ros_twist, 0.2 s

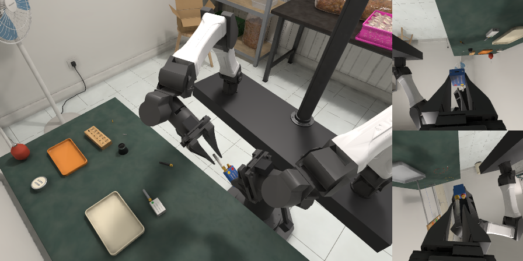R 429 16 215, -17 90 -40, -94 -3 34, 22. L 407 87 176, 13 -89 -44, 99 16 -3, 29. Camera 706 284 741, -42 -53 -74, -79 61 1

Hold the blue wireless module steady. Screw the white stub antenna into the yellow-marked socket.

right_twist: {linear: {x: -0.005, y: -0.003, z: -0.013}, angular: {x: 0.54, y: -1.78, z: 1.15}}
right_gripper: {position: 0.022}
left_twist: {linear: {x: 0.000, y: 0.000, z: 0.000}, angular: {x: 0.00, y: 0.00, z: 0.00}}
left_gripper: {position: 0.024}
